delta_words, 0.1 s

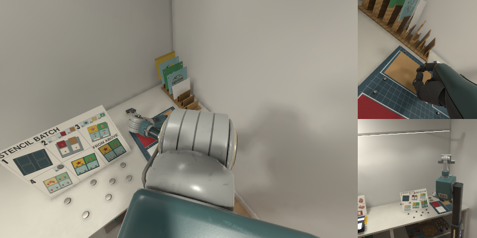R -99 760 443, 13 99 9, 79 -15 59, 0, tips 33 78 95, 29 110 121, 6 40 64, -10 37 59, -22 37 54. Base. Head -77 57. Camera 786, 0 84 55, 100 0 0

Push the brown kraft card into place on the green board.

R right 4 down 18 tipaway 4 tipright 5t500500500i500501500m500500501r500500500l500500500 B500500500
